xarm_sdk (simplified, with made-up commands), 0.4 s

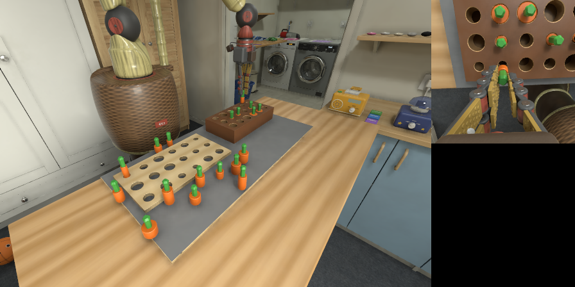R 393 325 139, 0 0 -100, 5 -100 0, 13. Camera 933 -354 419, -61 57 -55, 69 72 -2
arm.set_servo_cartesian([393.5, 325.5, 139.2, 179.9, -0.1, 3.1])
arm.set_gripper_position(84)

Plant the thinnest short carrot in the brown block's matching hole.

arm.set_servo_cartesian([393.8, 325.8, 115.3, 180.1, -0.2, 3.1])
arm.set_gripper_position(2)
